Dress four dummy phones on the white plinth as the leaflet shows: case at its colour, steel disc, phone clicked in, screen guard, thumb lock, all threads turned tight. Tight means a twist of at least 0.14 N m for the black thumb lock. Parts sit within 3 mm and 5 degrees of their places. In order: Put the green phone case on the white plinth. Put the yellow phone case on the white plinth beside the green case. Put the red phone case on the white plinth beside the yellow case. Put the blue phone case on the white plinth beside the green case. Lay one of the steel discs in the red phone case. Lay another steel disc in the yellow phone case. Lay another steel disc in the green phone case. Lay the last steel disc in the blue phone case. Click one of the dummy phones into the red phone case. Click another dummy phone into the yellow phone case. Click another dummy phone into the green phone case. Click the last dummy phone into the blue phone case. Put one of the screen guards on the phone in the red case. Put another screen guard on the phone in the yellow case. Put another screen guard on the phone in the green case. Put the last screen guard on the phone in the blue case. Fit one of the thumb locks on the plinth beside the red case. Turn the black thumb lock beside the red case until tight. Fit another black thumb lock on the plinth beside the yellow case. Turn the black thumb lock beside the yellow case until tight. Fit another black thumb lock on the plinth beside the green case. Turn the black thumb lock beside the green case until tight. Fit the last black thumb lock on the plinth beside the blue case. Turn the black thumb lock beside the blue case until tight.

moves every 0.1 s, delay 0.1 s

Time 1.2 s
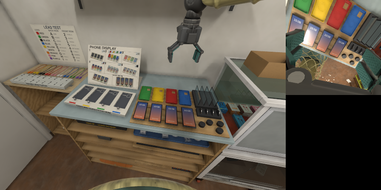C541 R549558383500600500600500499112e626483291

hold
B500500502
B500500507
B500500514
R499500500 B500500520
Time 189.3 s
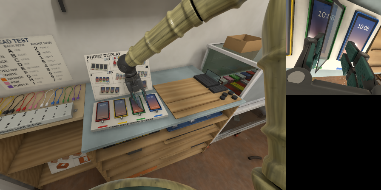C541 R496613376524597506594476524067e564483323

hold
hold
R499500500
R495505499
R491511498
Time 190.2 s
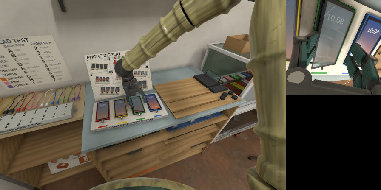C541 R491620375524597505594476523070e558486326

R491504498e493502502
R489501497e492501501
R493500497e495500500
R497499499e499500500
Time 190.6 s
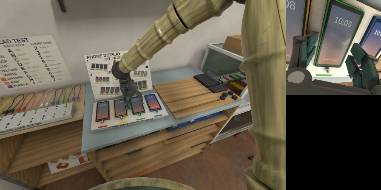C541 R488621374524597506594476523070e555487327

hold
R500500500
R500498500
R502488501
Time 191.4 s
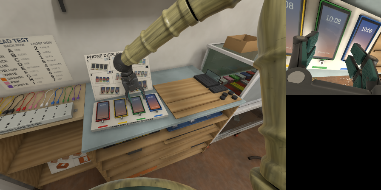C541 R495608377522597506594477524070e566482322

R549487523499499502500e546502495
R552496524499499502500e545507497
R553499525e543509497
R552499525500499502500e541511497
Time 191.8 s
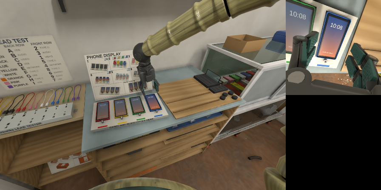C541 R517604388519598505595480525070e586485320

R552500525499499502460e540512496
R552500524499499502460e538513496
R552500524500500501460e537514496
R552500524500500501476
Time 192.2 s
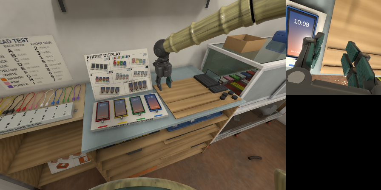C541 R539604398515599504595484526028e603490318

R552500524500499502500
R552499525500499502500e532516495
R553499525500499502500e530518496
R552500525e527518497
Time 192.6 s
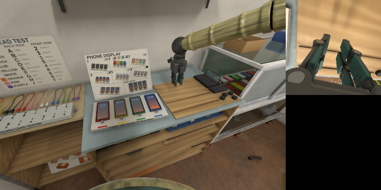C541 R562604409512599504595488528025e617497316

R552500524499499501500e524518498
R552500524499499502500e522518498
R552500524e520518499
R552500525500500502500e518519500
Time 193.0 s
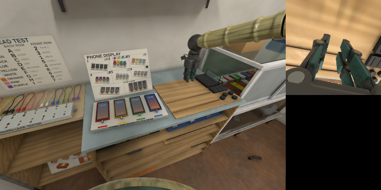C541 R585604420509600502595491529025e628506315

R551499525500499502500e515519502
R551500524500499501500e513520504
R552499525500499501500e511520505
R552499525500499502500e508520508
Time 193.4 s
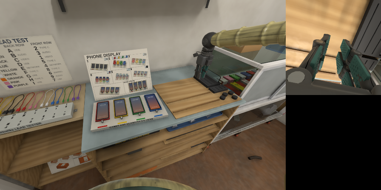C541 R608604431505600501595494530025e634515317

R551499525500499502500e505521510
R551500524500500501500e502522512
R551500524500500501500e499524515
R548501523500499501500e496524517
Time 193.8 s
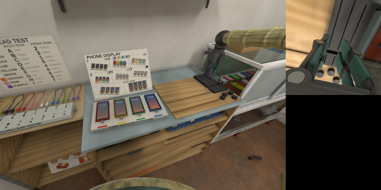C541 R630604441502600500595498531025e635525322

R542503521500499501500e494525518
R531505516
R519505510501500500500
R508503504
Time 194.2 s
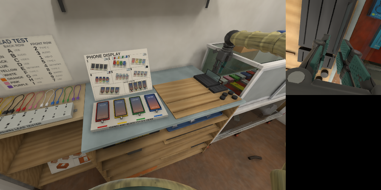C541 R645607448500600500595500532025e632534328

hold
hold
hold
R499499500
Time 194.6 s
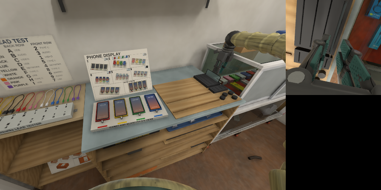C541 R645607448500600501595500532025e632534329

hold
hold
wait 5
R498505504
R497512508
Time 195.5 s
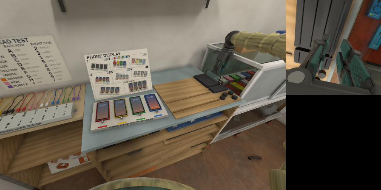C541 R645607449500600501595499532025e632535330

R497517509499500500500
R498516506
R499515502
R499511500
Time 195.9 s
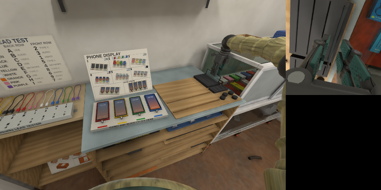C541 R645615452500600500595500532025e629539333

R499506500
R499502500
hold
hold
R500499500500500500474
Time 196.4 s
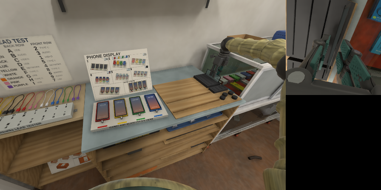C541 R644617452500600500595500532025e629540333

hold
hold
R499499499
hold
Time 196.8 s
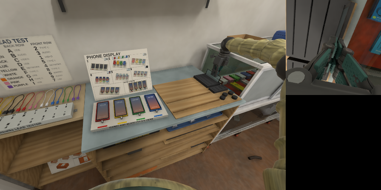C541 R645617452500600500595500532000e629540333

hold
hold
R499489500
R497480499
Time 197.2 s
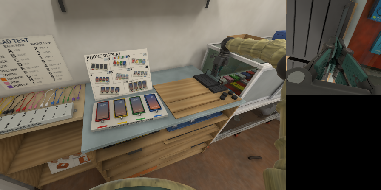C541 R645615452500600500595500532000e629539333

R489477494501500499500
R478481487
R465486480500501498500e511473479
R455492474500501498500
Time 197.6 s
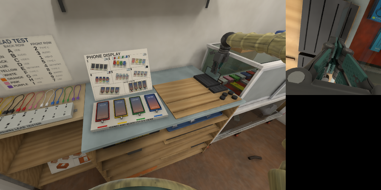C541 R636608447502600501595498531000e632530327

R450497472500501498500
R449499472500501498500
R449499472500501498500e500477485
R449499472500501498500e498479487
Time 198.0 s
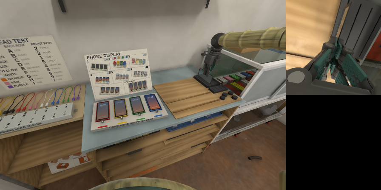C541 R615607435506600502595493530000e633518319

R449499472500501498500e494479490
R449500472500501498500e490479493
R449500472500501498500e487479494
R450499472500501498500e485480496
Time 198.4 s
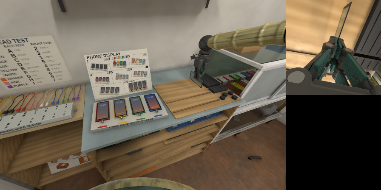C541 R593607423510599503595489528000e630508315

R450499472500501498500e483480498
R449500472500501497500e480480500
R449500472500501497500e478481501
R450500473500501498500e476481501
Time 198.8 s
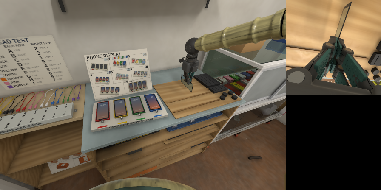C541 R572607411515599504595485527000e621499315

R450499472500501498500e473481502
R450499472500501498500e471482503
R449499472501501498500e469483503
R449499472500501498500e467484503
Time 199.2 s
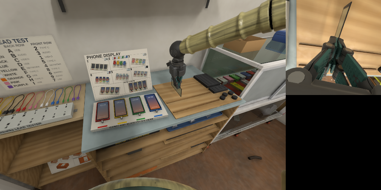C541 R550607399518598505595481525000e608491316

R450500472500501498500e465485504
R451500473500501498500e464486504
R453502475501501498500e464488505
R459505477500501498500e467492505
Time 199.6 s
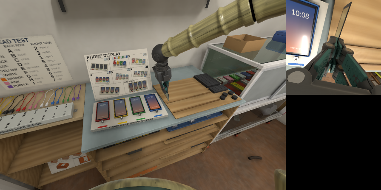C541 R529607387522597506594477524000e593484317

R470506483500501499500e475496505
R481507489500501499500e484499504
R491504495e492500503
hold
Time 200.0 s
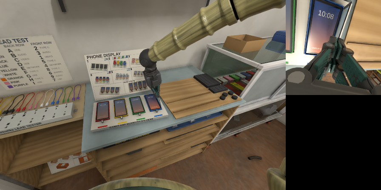C541 R520610381524597505594475522000e584483319

hold
hold
hold
hold
hold
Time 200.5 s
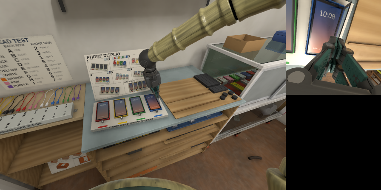C541 R520610382524597505594476522000e584483319

R501503501
R502506502
R502507501
R501506500
hold
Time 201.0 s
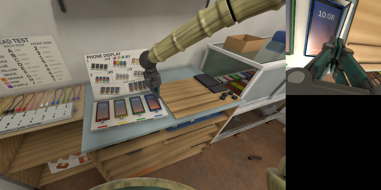C541 R521612382524597505594476522000e584484320

R500501500500500500540
R500500500500500500540
R500500500500500500540
R500500500500500500536
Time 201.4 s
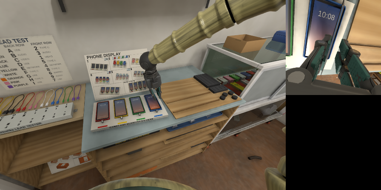C541 R521613382524597505594476522047e584484320

hold
hold
R499501500
R495505499
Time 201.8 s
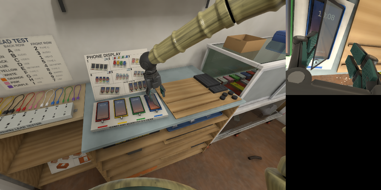C541 R521613382524597505594476522070e584484320

R491510497
R490514497
R492514498
R494512499e496506507
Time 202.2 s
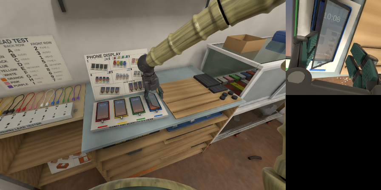C541 R518618381524597505594476522070e579486323

R494508498
R491504498
R489500497
R492499498
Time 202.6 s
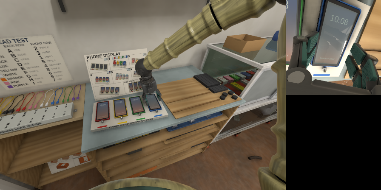C541 R514621381524597505594476522070e576487325

hold
hold
hold
hold
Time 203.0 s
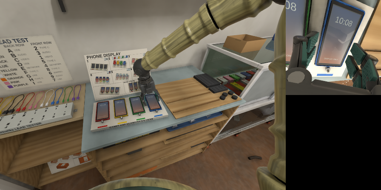C541 R513620380524597505594476522070e576487325

R504491500
R512483501500501501500
R528480502500503502500e532495486
R544484504499505502500e544498484
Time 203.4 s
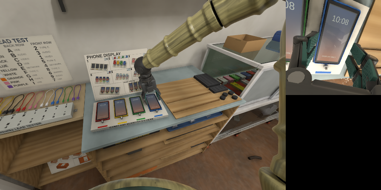C541 R517616381523597505595477521070e583485321

R553492506499506503500e547501484
R555498506499506503500e545504485
R555499506500506502500e544506484
R555500506500506502473e542507484
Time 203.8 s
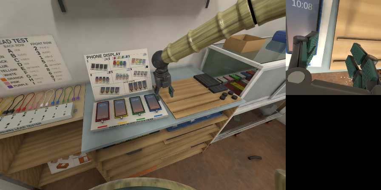C541 R539613383519598502597481513070e603486314

R556500506500506502500e541508483
R555500506500506502500e539509482
R554499506500506502500e538511481
R555499506500506502500e536512481
